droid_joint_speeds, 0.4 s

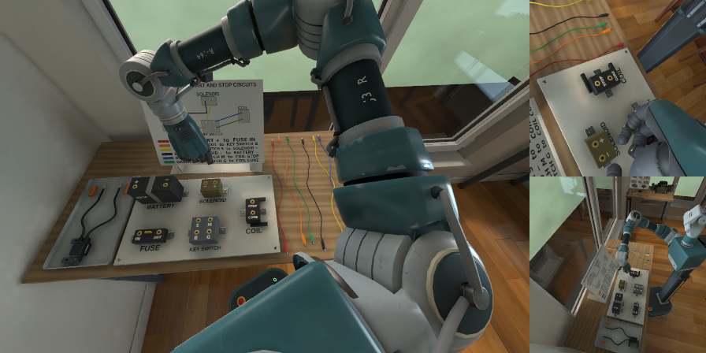R joints 115 21 -118 95 -59 81 59, 502 -40 249, 43 -5 -90, -90 -9 -42, 13, tips 17 26 106, 18 65 107, 6 43 74, -10 40 66, -22 39 60. Torso joints 758. Base. Head -29 57. Camera 115 -36 645, 47 -26 -84, -48 -88 0

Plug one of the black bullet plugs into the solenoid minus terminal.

[-0.19, 0.64, 0.13, 0.22, 0.25, -0.82, 0.20, 0.95, 0.002, 0.018, -0.005, 0.002, -0.011, -0.004, 0.000, 0.001, -0.002, 0.000, 0.002, -0.004, 0.000, 0.000, 0.000, 0.000, 0.000, 0.000, 0.000, 0.00, 0.00]
